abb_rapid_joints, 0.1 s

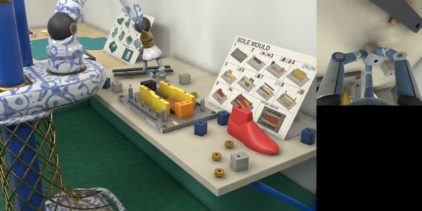R joints -35 45 -30 118 51 14 -8, 517 44 857, 25 -11 -96, 87 -41 27, 30, tips 0 -19 144, 23 11 145, -22 11 145. Torso joints 591. Base. Camera -428 -1516 1487, 47 79 -40, 85 -52 -1
MoveAbsJ [-35.1,44.7,-29.9,117.7,50.9,14.0,-8.3], vmax, fine, tool0;
g_MoveTo 30.0;
Set_thumb [0.0,-18.7,144.0];
Set_index [22.8,10.9,145.3];
Set_middle [-22.4,11.1,145.1];
Set_torso [590.6];
Set_base [0.0,0.0,0.0];

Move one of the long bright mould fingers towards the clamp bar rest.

MoveAbsJ [-35.0,44.7,-29.8,117.7,50.9,14.0,-8.3], vmax, fine, tool0;
g_MoveTo 32.0;
Set_thumb [0.0,-20.5,144.1];
Set_index [24.3,11.4,145.4];
Set_middle [-23.9,11.6,145.2];
Set_base [0.0,0.2,0.0];
